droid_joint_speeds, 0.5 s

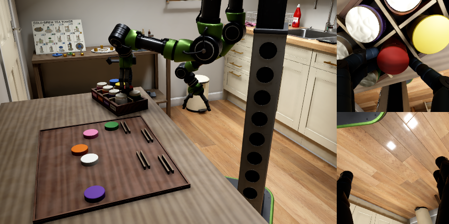R joints 3 -9 66 -9 -97 3, 246 -268 660, -2 -16 -99, 100 -1 -2, 126, tips 0 -75 146, 12 74 147, -12 74 147. L joints 2 -5 105 37 -92 105, 445 176 900, -1 4 -100, 23 -97 -4, 46, tips 0 33 145, 12 -30 147, -12 -30 147. Torso joints 735. Base. Camera -155 1281 1308, 32 -86 -39, -94 -35 0

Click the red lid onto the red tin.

[0.00, 0.00, 0.00, 0.00, 0.00, 0.00, 0.00, 0.000, 0.000, 0.000, 0.000, 0.000, 0.000, 0.000, 0.000, 0.000, 0.03, 0.01, 0.10, 0.04, -0.09, 0.04, 0.57, 0.000, 0.003, 0.000, 0.000, -0.009, 0.000, 0.000, -0.007, 0.000, 0.000, 0.000, 0.000, 0.000]
